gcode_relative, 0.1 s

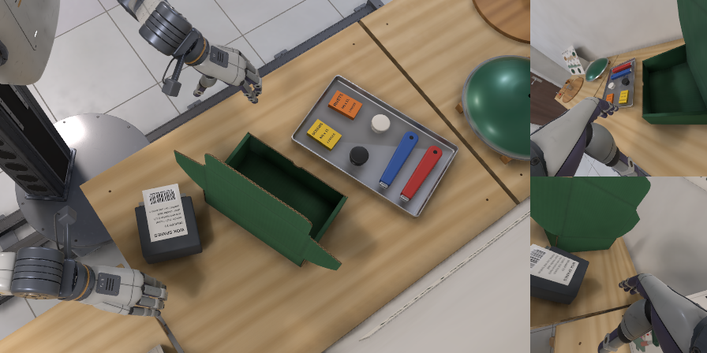R 312 -447 148, 0 0 -100, 100 0 0, 96, tips 15 -12 123, 21 106 124, 4 106 125, -13 107 122, -28 104 102. L 459 -45 183, 0 0 -100, -100 0 0, 96, tips 15 12 123, 21 -106 124, 4 -106 125, -13 -107 122, -28 -104 102. Base. Camera 520 -611 1238, 3 35 -94, 100 6 5

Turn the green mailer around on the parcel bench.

M100 (base) 16.8 15.0 -3.6
